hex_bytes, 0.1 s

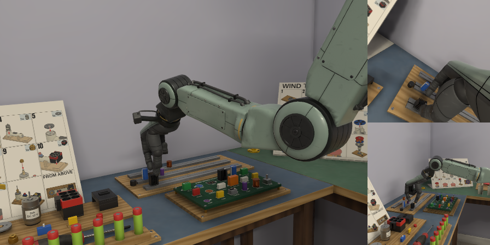R -98 285 898, -4 100 6, -43 -7 90, 12, tips 19 34 149, 20 78 150, 8 52 90, -13 49 79. Base. Camera 1104, -1 18 98, 100 4 0

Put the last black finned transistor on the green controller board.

8007FE82D800800800E45800800800800800800800800800800800800800800800
